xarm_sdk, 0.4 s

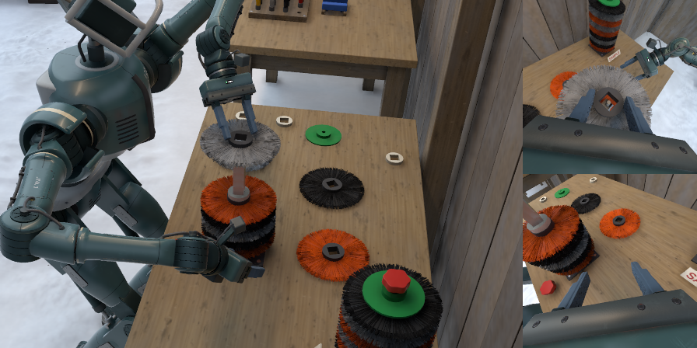R 506 -275 895, 25 70 -67, 94 -33 0, 74. L 420 -77 1082, 52 -53 -68, -70 -71 2, 52. Base. Camera 849 -1239 1932, -24 75 -62, 94 33 3
right.set_servo_cartesian([506.1, -275.0, 895.0, -179.8, -48.0, 70.3])
right.set_gripper_position(574)
left.set_servo_cartesian([419.8, -77.3, 1082.3, 177.9, -47.4, -42.8])
left.set_gripper_position(404)
base.move(0.0, 0.0, 0.0)

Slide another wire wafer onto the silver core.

right.set_servo_cartesian([506.0, -275.1, 894.9, -179.8, -48.0, 70.3])
left.set_servo_cartesian([421.2, -82.1, 1065.3, 177.9, -47.5, -42.9])
left.set_gripper_position(327)
base.move(-0.1, -0.3, 0.0)
